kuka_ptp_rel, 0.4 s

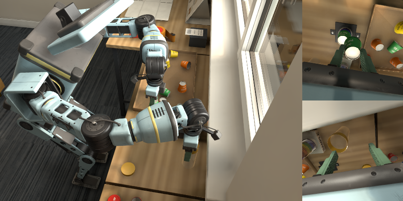R joints 133 32 -92 56 96 -98 24, 659 -302 173, 0 1 -100, 0 -100 -1, 78. L joints 133 -1 -90 77 101 -93 -107, 491 -76 160, -1 1 -100, 9 100 1, 39. Torso joints 331. Base. Camera 614 -846 1002, -12 67 -73, 98 17 0

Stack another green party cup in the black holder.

R: PTP_REL {A1 -0.03, A2 0.06, A3 0.01, A4 0.01, A5 0.00, A6 0.03, A7 -0.05}
L: PTP_REL {A1 -1.56, A2 -4.54, A3 -0.31, A4 -5.11, A5 -1.81, A6 0.85, A7 -2.63}
L: GRIP(38.5)
